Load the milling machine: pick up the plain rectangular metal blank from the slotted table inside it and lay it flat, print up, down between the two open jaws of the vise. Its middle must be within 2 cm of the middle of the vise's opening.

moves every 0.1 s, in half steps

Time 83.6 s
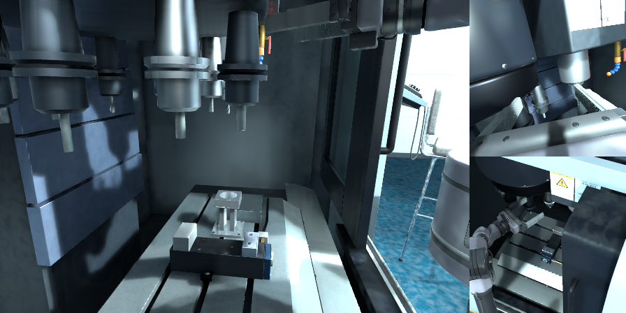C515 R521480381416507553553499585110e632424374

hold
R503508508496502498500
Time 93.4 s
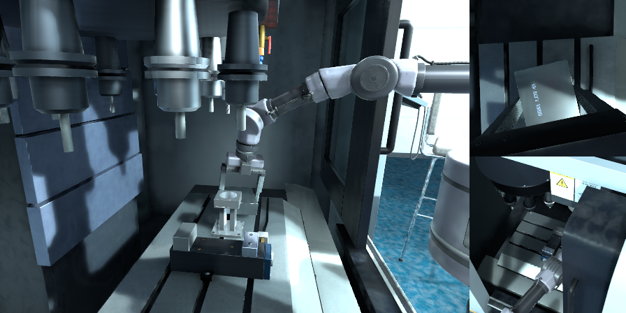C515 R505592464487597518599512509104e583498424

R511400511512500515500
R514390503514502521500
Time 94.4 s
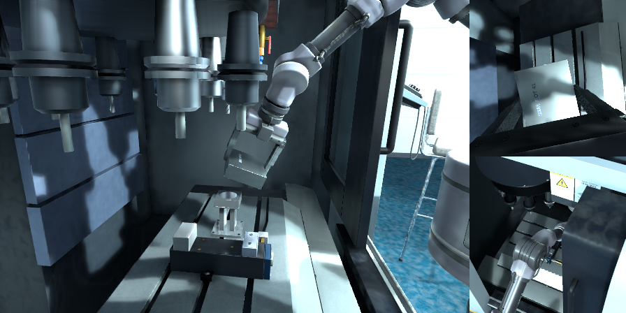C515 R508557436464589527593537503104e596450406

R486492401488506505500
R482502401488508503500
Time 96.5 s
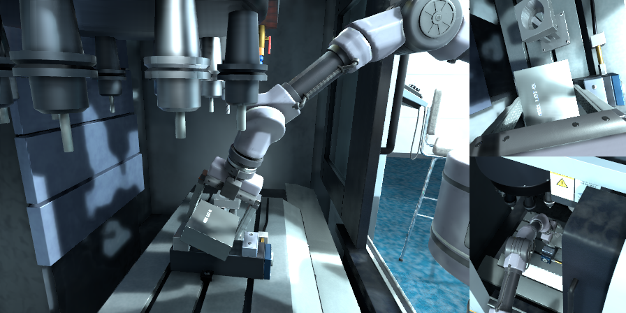C515 R489581395464591520591539488104e581476386

hold
hold
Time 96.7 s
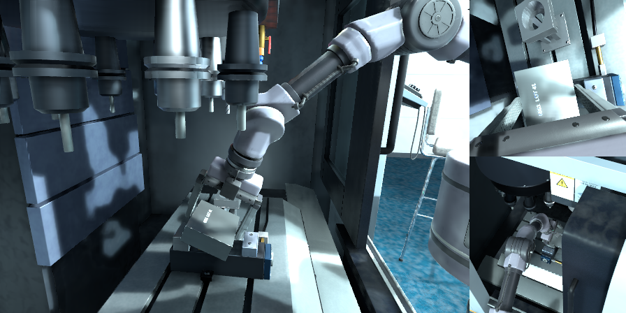C515 R489581396464591520592538488110e581476386

hold
hold
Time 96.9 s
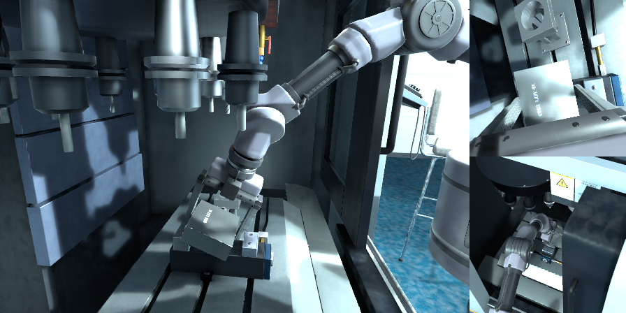C515 R489581396464591520592538488110e581476386

hold
hold
R501498512494498503500
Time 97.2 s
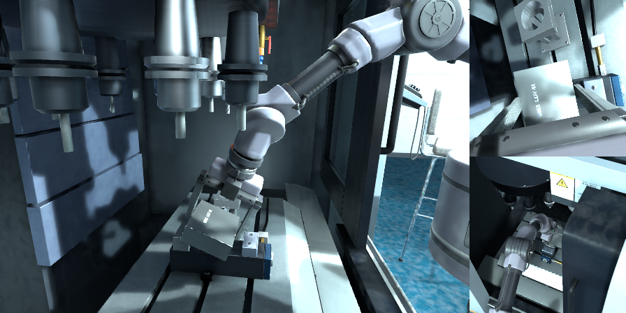C515 R489581396464591520592538488110e581476386

R502498524491496507500
R505498532487494511500
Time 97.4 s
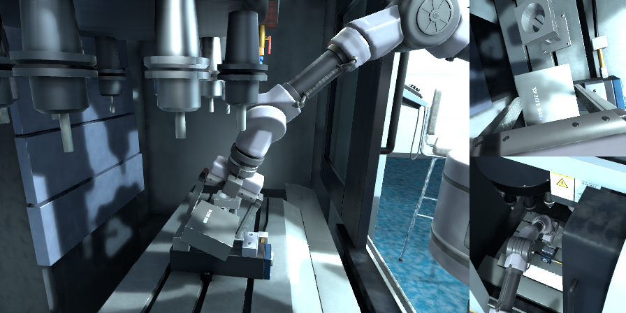C515 R489581397463591518591540488110e582474389

R505500534486492516500
R503502530488494517500
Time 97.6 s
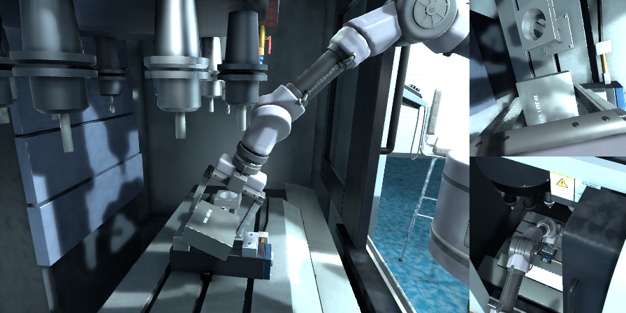C515 R490581402456589511589545489110e583471393

R502500524491496515500
R501500514497498508500
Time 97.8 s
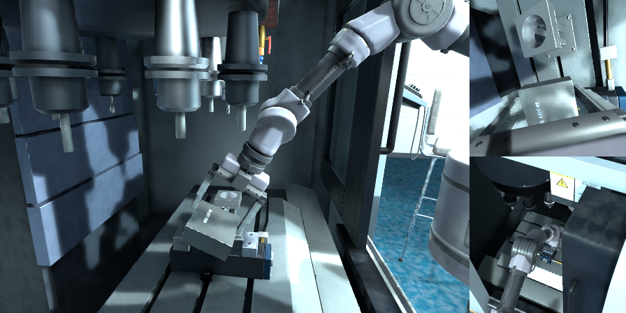C515 R490581404451587507586550488110e584469396

hold
hold
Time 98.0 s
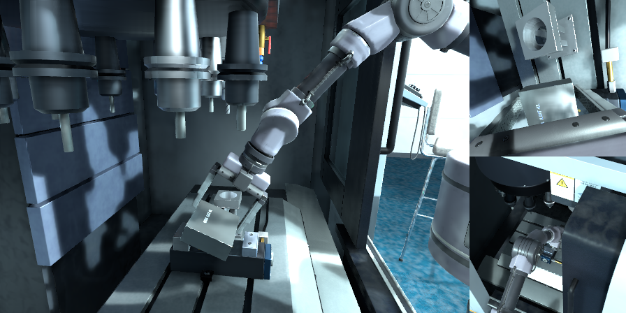C515 R490581405450586507585551488110e584468396

hold
R500500500500500500478
hold
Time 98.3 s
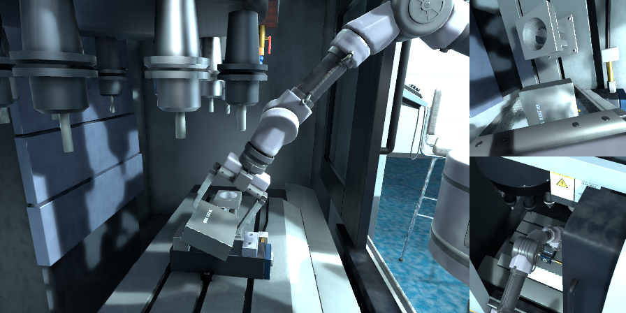C515 R490581405450586507585551488110e584469396

hold
hold
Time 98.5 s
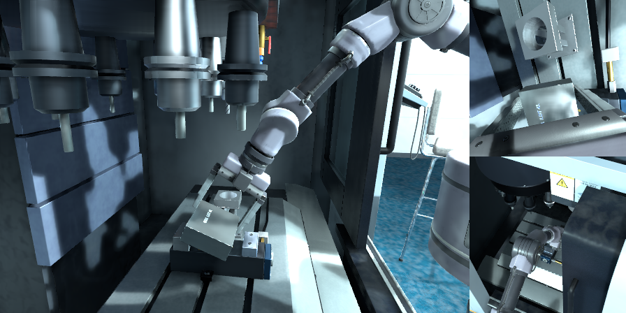C515 R490581405450586507585551488106e584469396

hold
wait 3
R508500497
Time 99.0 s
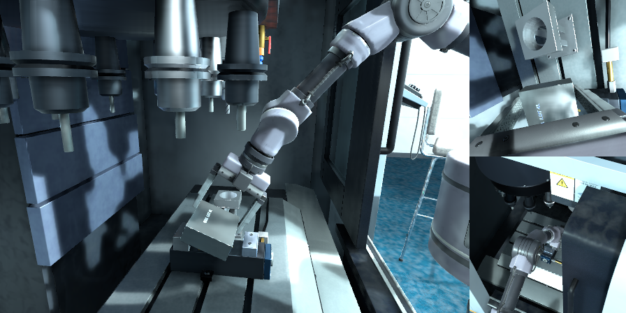C515 R490581405450586507585551488106e584469396

R517500492500500496500
R521502490499500490500
